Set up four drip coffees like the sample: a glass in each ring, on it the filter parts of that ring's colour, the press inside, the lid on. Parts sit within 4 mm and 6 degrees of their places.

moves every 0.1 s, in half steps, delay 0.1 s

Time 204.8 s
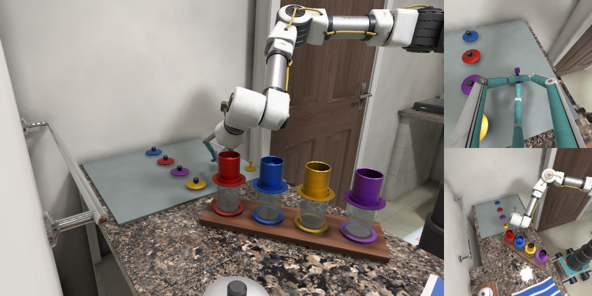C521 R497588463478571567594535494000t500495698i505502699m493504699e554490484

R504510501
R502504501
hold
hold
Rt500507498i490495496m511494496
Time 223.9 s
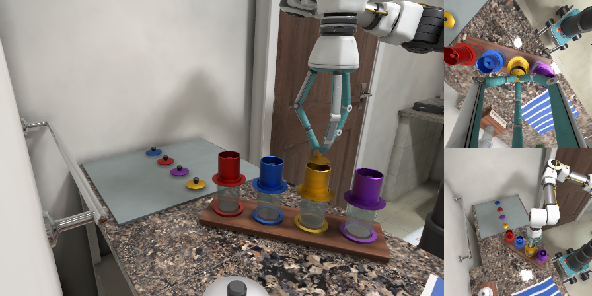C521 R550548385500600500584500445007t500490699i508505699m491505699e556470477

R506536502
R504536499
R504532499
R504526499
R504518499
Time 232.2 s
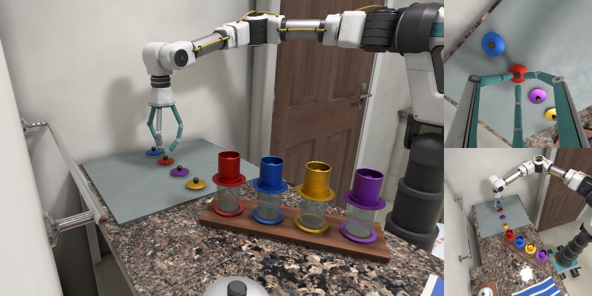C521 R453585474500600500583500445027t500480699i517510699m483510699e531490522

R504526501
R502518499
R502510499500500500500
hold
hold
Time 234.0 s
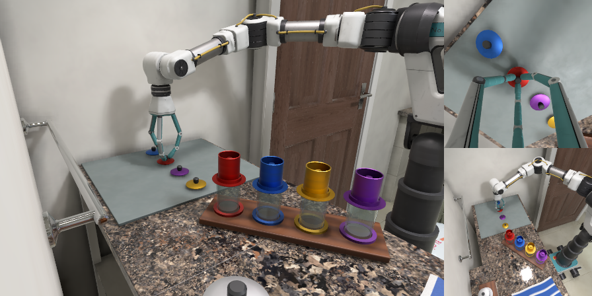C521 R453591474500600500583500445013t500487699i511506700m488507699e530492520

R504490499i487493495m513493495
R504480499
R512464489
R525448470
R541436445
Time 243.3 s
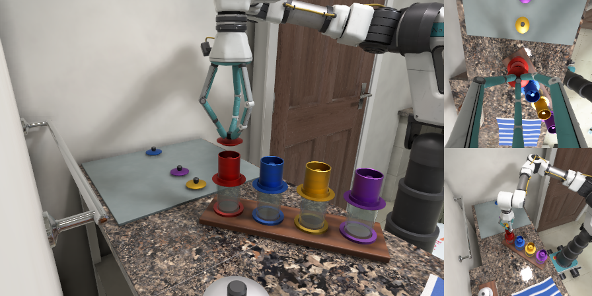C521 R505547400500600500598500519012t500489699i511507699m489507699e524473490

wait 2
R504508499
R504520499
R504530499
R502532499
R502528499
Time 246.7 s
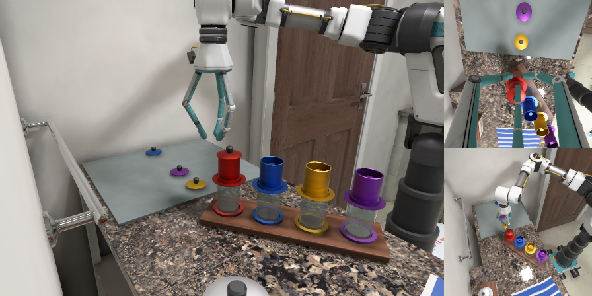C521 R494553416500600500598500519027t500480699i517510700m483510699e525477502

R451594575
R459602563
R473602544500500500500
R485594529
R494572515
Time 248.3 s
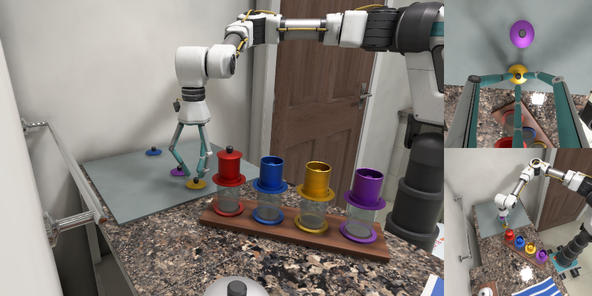C521 R482586433500600500598500519027t500480699i517510700m483510699e526491510

R504520501
R504510499
hold
hold
hold
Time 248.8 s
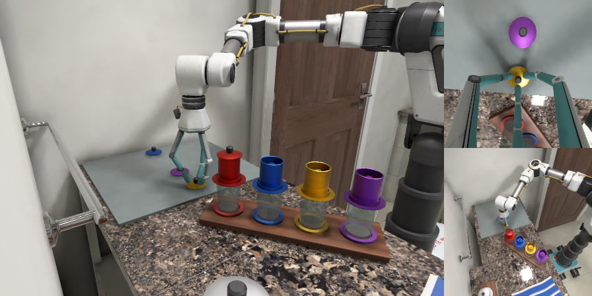C521 R482591433500600500598500519027t500480699i517510700m483510699e526493510

Rt500502500i498498500m502499500
Rt500504500i496497500m504498500
hold
Rt500504500i496498500m504498500
Rt500504500i496498500m504498500
Rt500504500i496498500
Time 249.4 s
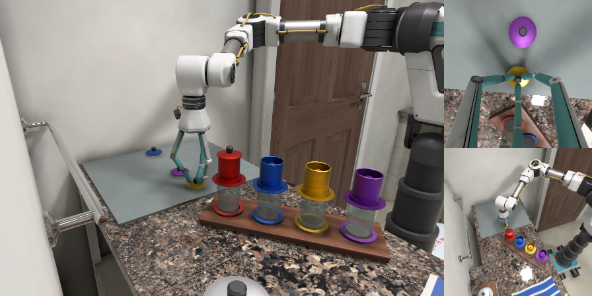C521 R483591433500600500598500519016t500485699i512507700m487507699e526493510

Rt500504500i495497500m504498500
Rt500502499i496497498m504498498
Rt500506497i491495495m509495496
Rt500510496i486492493m514492494
R502496499m513492495
R502486499i487493495
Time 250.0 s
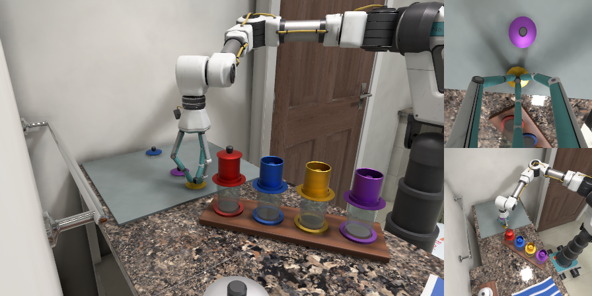C521 R483591433500600500598500519011t500488698i510505699m490506699e526493510

R502472499
R504446499
R507420498
R512392493
R520378489e505456510
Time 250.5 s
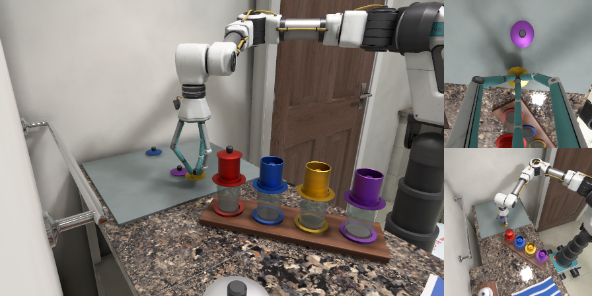C521 R483582432500600500598500519011t500488698i510505699m490506699e527490511

R533370478e505448504
R546374470
R564384458
R577398449
R591418439
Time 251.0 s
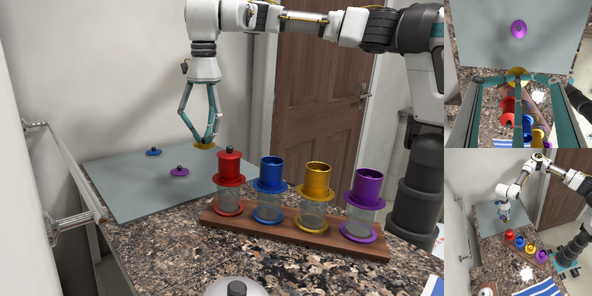C521 R491557427500600500598500519011t500488698i510505699m490506699e527481512

R601438431e494468463
R609456425e493470458
R613472424e493472452
R616480423e493476446
R616482421
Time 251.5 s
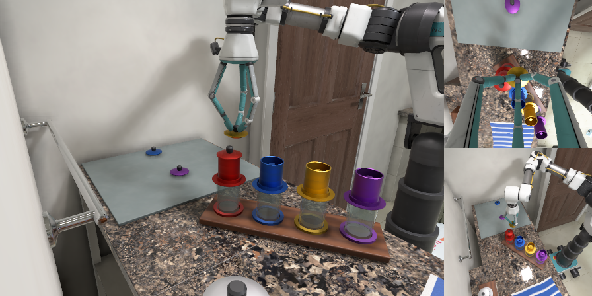C521 R511547412499600500598500519011t500488698i510505699m490506699e526474504

R616484421
R616484421
R616486421e497480422
R614490423e502474421
R603494430
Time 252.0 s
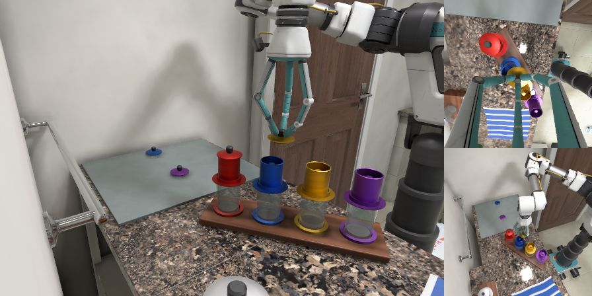C521 R535544396500600500598500519011t500488698i510505699m490506699e525469488

R590500441
R567506457
R543512473
R522514488
R512512495
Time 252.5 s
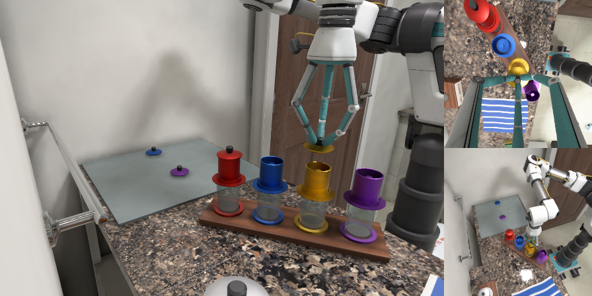C521 R549545386500600501598500519011t500488698i510505699m490506699e526466474

R507508498
R504504499
Rm512491495
hold
hold
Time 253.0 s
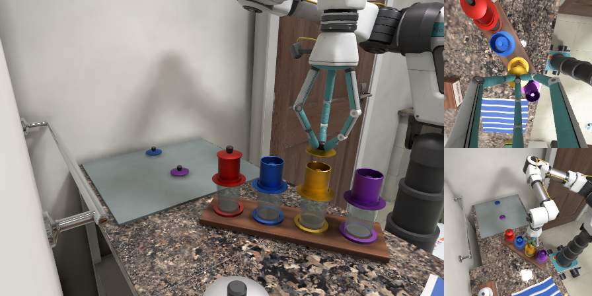C521 R550547385500600500598500519011t500488698i510505699m489506699e525467473

hold
hold
R502498499
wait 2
R504510499i488493496
R506522502
R506532502
R504532501
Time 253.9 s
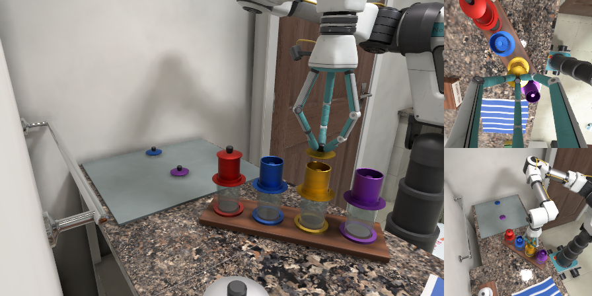C521 R550548385500600500598500519011t500487698i510505699m489506699e525468473

R502528499
R502524499
R504518499
R504510499
R504504499
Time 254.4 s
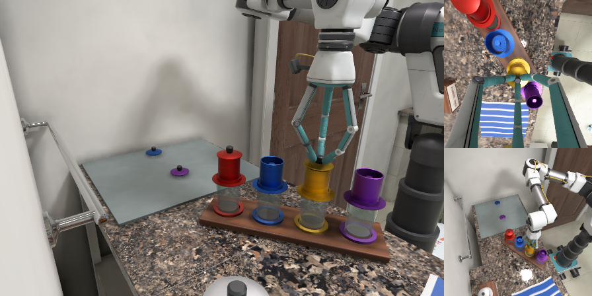C521 R550554385500600500598500519011t500487698i510505699m489506699e524472472

hold
hold
Rt500507498i491495497m510494496
Rt500502499i497498499m503498499
Rt500499500i501500500m499500500
Rt500499500i501501500m499501500
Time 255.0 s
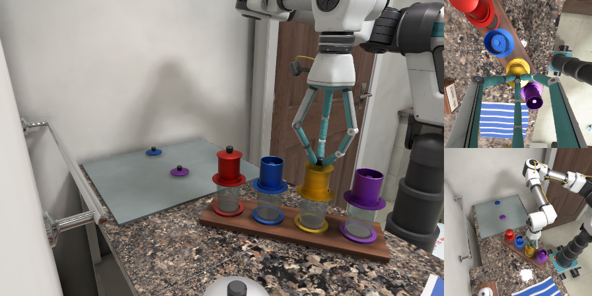C521 R550555385500600500598500519012t500487699i510505699m489506699e524472472

Rt500498500i501501500m498501500
Rt500498500i502501500m498501500
Rt500496500i505503500m496502500
Ri505503500
Rt500497501
Ri502501500m499501501
R502496501
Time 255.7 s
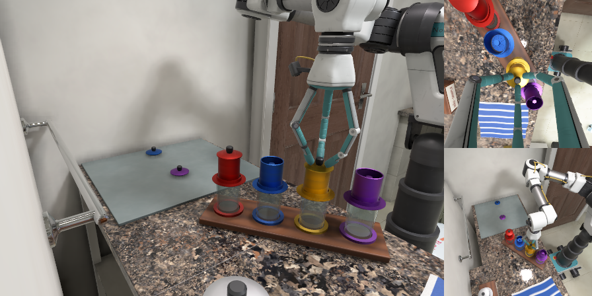C521 R550555385500600500598500519026t500480700i517509700m484509699e524472472

R502486501m499501500
R499470502e503482511
R487452515
R470444531499502502500
R447458553500512500500
R429480571500522500500
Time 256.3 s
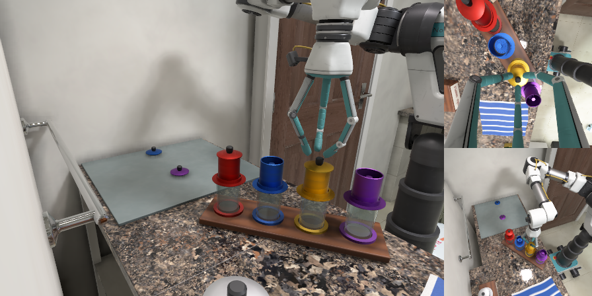C521 R548549387500600500598500518027t500480700i517510700m483510699e525469476

R420504581500534500500e499516596
R417516584500540500500e503518597
R418522582502544501500
R418526582502548501500
R418528581501548502500
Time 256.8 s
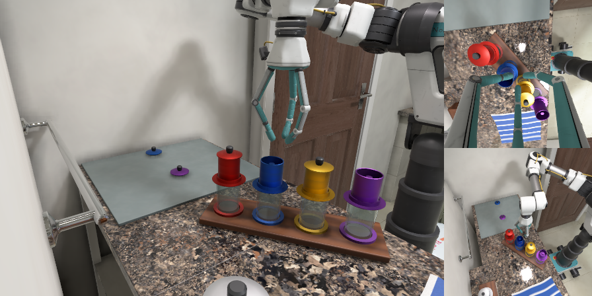C521 R532549403500600500600500496027t500480700i517510700m483510699e525471495

R418530581501548502500
R418530581499548502500e516524575
R418530582500548500500
R418528582500548500500
R418528582502548501500
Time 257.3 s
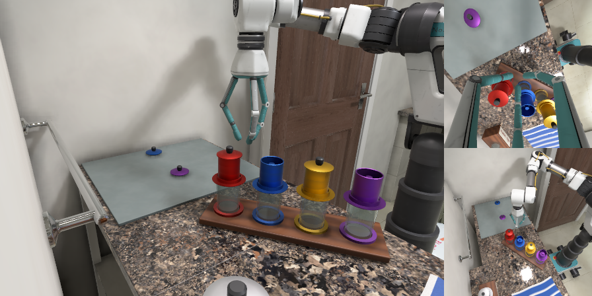C521 R514555420500600500593500462027t500480700i517510700m483510699e528476511

R418530582501548502500
R418530582501548502500
R418530582501548502500e518518545
R418528582500548500500
R418528581499548502500
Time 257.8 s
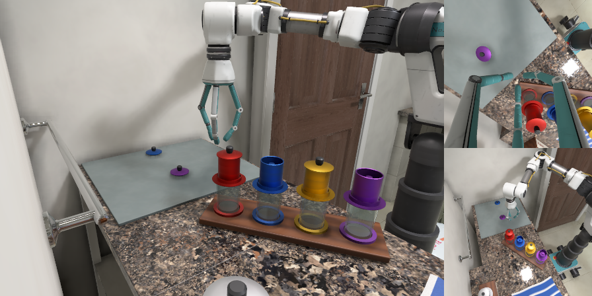C521 R496562438500600500574500433027t500480700i517510700m483510699e531482522

R418528581499548502500
R420530583501548502500
R418528582502548501500
R418528582502548501500e502512507
R418528582502548501500e501506502
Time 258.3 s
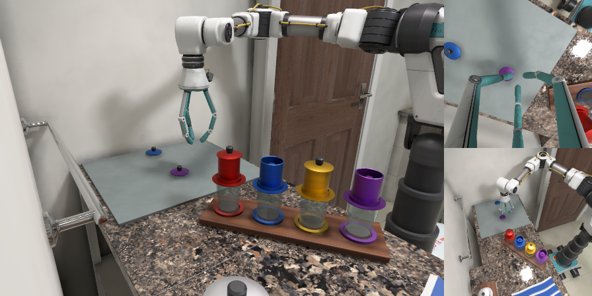C521 R479569455500600500547500412027t500480700i517510700m483510699e534485528

R418528582501548502500
R418528582501548502500
R418528581501548502500
R418528581499548502500
R418528581499548502500
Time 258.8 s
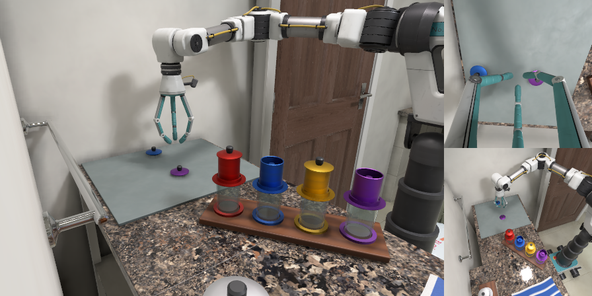C521 R461575472501600500515500401027t500480700i517510700m483510699e533487527

R420526581501546502500e479512457
R423526578501534502500
R429522571501522502500
R446518557
R461510541
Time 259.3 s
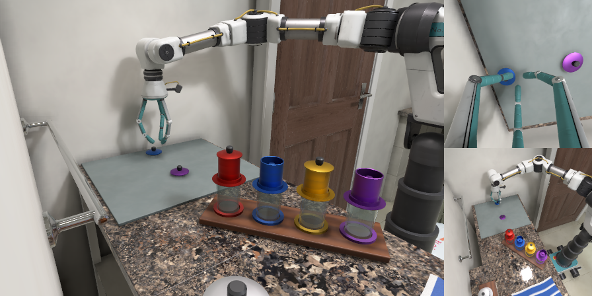C521 R444582488501600500486500401027t500480700i517510700m483510699e530490520

R481504522
hold
hold
hold
hold
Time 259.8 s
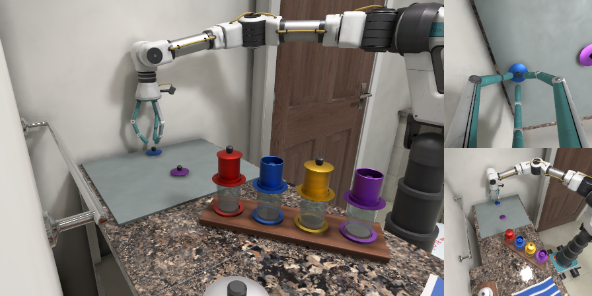C521 R438583494500600500484500401027t500480700i517510700m483510699e528492515

R504496499500502500500
R504498499
R506510500
R508522500
R508530500
R508530500
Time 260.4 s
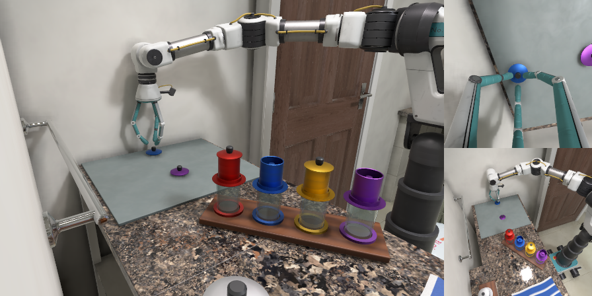C521 R439585494500600500484500401027t500480700i517510700m483510699e528493515

R506526500
R506518500
hold
hold
hold
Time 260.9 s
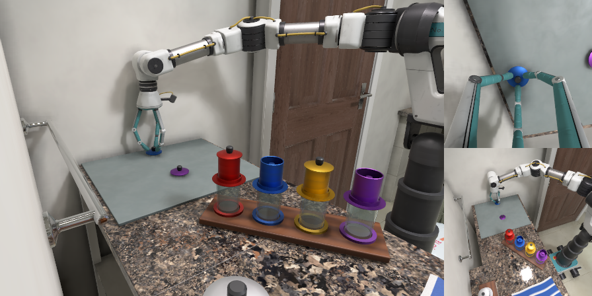C521 R439591494500600500484500401027t500480700i517510700m483510699e527495514

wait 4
R506496500
hold
hold
R506494500t500503500i497499500m502499500
Rt500505500i495498500m504498500
Rt500505500i495497500
Rt500505500i496497500m504498500
Rt500505500i496497500m504498500
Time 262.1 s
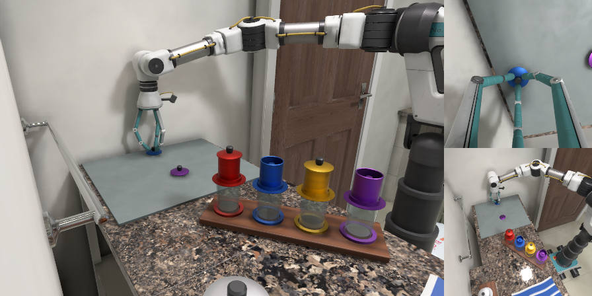C521 R439591494500600500484500401018t500485700i513508700m486508699e528495514

Rt500505500i496497500m504498500
Rt500502499i498499499m501499499
Rt500506497i493496496m506496497
Rt500510496i488493494m512493495
Rt500511496i486492494m514492494
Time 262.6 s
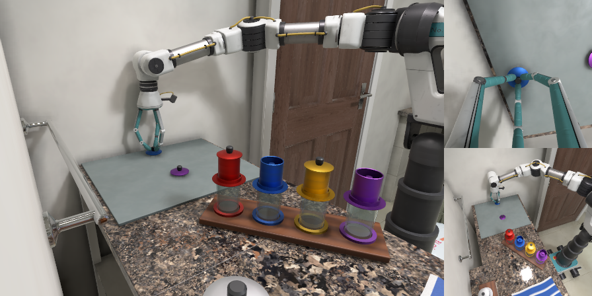C521 R439591494500600500484500401013t500488699i511506699m488507699e528495514

R506494500i487492495
R506484500
R511470497
R532454482e511476528
R558444465e519470551
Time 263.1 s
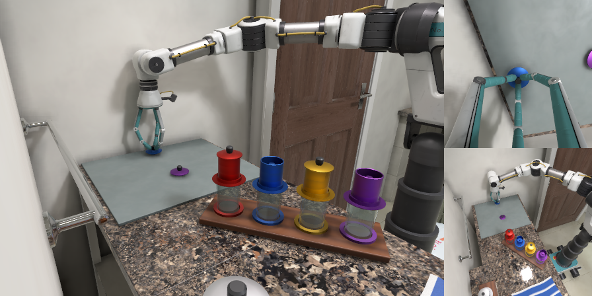C521 R439589494500600500484501401011t500489699i510506699m489507699e528494515

R584440445e533468566
R603442432e536476569
R613446420e535482560
R616448415e528490548
R615452412e522488533
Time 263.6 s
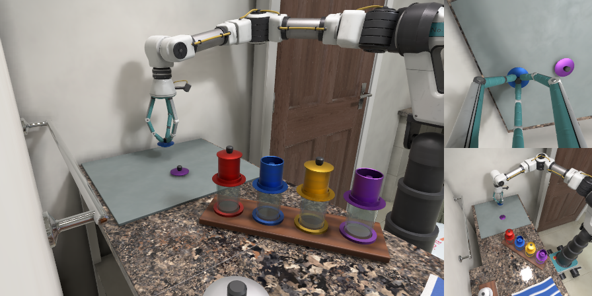C521 R455578483499600501484500401011t500489699i510506699m489507699e534488529

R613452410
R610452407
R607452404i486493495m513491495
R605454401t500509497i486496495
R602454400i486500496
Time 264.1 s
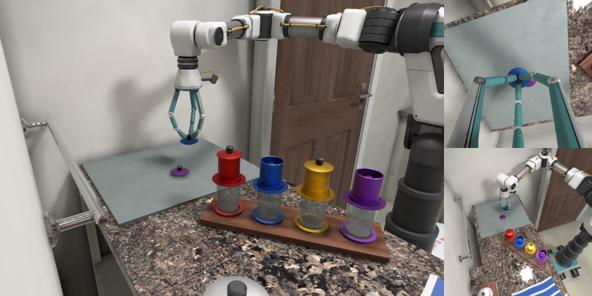C521 R477569464499600501484501401010t500491698i510502698m488508699e537486534

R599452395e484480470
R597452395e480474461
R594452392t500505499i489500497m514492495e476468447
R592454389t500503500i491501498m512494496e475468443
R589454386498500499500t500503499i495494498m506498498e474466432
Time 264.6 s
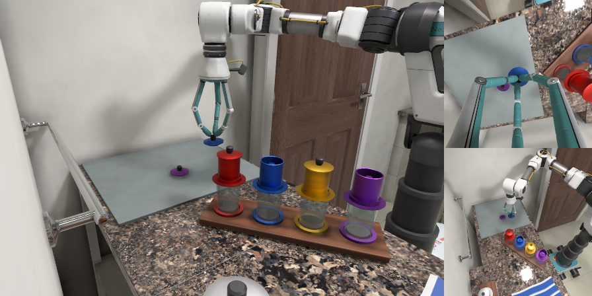C521 R497560443500600501484501401000t500495697i503505697m493502697e534481526

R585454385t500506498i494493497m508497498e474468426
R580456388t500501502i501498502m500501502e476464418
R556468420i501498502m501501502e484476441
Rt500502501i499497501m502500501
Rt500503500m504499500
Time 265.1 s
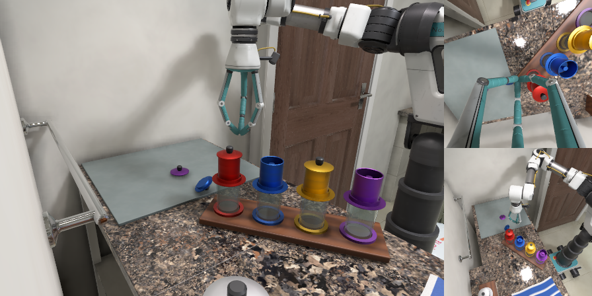C521 R513551420500600500484500401001t500494700i504505699m492503699e528474510

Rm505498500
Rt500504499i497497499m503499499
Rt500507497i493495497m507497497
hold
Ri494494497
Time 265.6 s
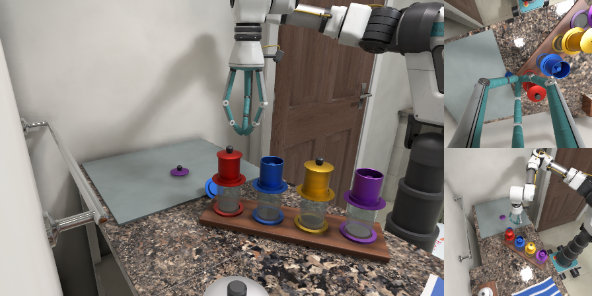C521 R514550419500600500484500401000t500495700i504504700m494503700e528473509

R502500501t500505498i495495497m505497497
R495508503t500497499i502499499m499501499
R485520508497500497500t500486500i512505500m490506500
R468536518489502488500t500482500i516507500m487508500
R455548527479504477500m488507500
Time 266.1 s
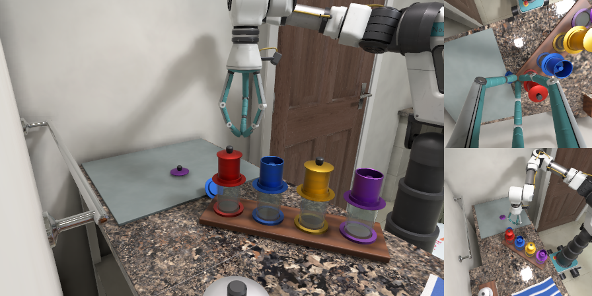C521 R513553419501600499484499401014t500487699i511506699m488507699e528474510

R446558530473506471500t500494500
R442562533472508469500m498501500
R441564531472508469500
R441564531469510470500
R443564531469510470500
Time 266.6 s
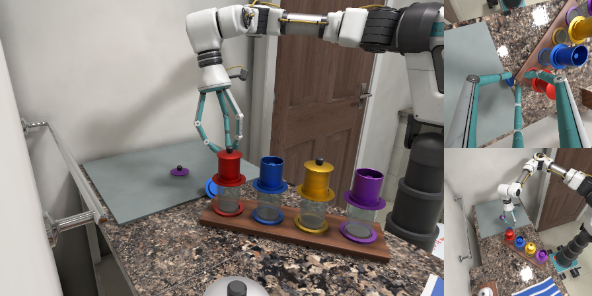C521 R502565424521596480477485404034t500477700i520511699m480512699e530483519

R443564531471512471500
R446562530473514471500e495538490
R450558527476512474500e492532483
R463544521e493526481
R477528514492504493500
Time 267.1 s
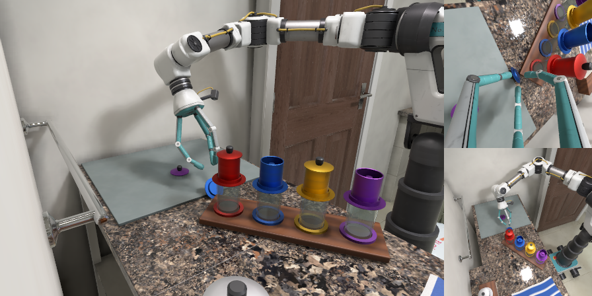C521 R491578429538584460465473410034t500477700i520511699m480512699e530492520

R490512505
hold
hold
hold
hold
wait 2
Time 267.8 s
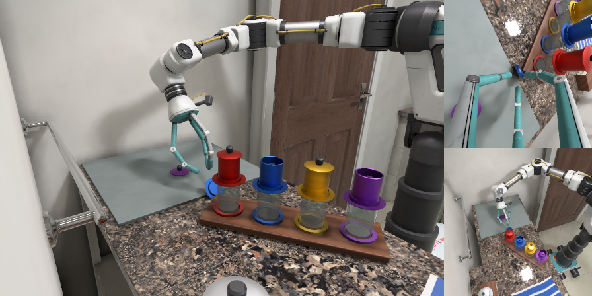C521 R489580430539582458464471411034t500477700i520511699m480512699e529494518

hold
R502498499
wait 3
R508510494
R516522488499502498500
R520532481
R523536479
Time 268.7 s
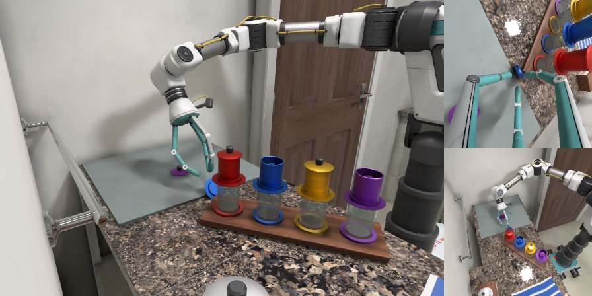C521 R490583429539582457463471412034t500477700i520511699m480512699e529495517

R520530481
R519526485
R513518489
R510510493
hold
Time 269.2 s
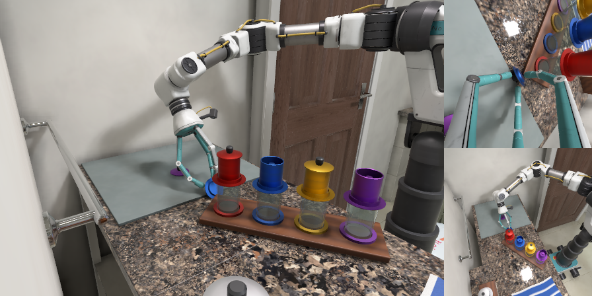C521 R493589426539581457463471412034t500477700i520511699m480512699e528497516

R505500497
hold
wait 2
Rt500503500i498499500m502499500
Rt500505500i496498500m504498500
Rt500505500i496498500
